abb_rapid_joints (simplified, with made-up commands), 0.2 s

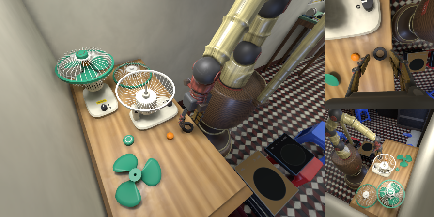R joints -30 2 27 108 0 43 -68, 435 231 67, -1 -1 -100, -99 -13 1, 66. Torso joints 112. Camera 690 545 614, -23 -59 -78, -95 30 5
MoveAbsJ [-29.8,2.1,27.3,107.8,-0.2,43.2,-67.8], v10, fine, tool0;
g_MoveTo 66.0;
Set_torso [111.9];

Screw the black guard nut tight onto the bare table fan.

MoveAbsJ [-30.0,3.3,28.7,108.0,-0.2,40.3,-67.6], v150, fine, tool0;
